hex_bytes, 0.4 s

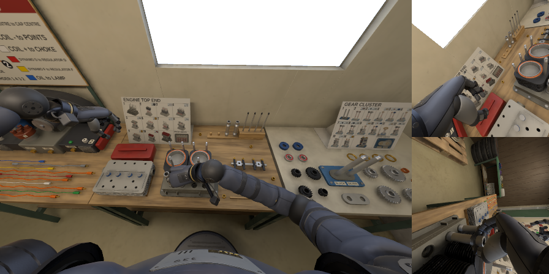R -117 564 257, -24 80 55, -92 -1 -39, 18, tips 16 29 124, 24 62 125, 6 61 125, -10 43 56, -22 42 51. L -359 387 353, 0 100 0, -44 0 -90, 24, tips 15 -27 124, 24 -67 125, 6 -67 125, -10 -40 66, -22 -39 59. Base. Head 2 49. Camera 739, 0 76 65, 100 0 0

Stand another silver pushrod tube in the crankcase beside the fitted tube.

80B7F9810800800800CCB7EF75582A80F85C81580385681A800800800800800800800800800800800800BE9800800800800800800800800800800800800800800800800800800800800
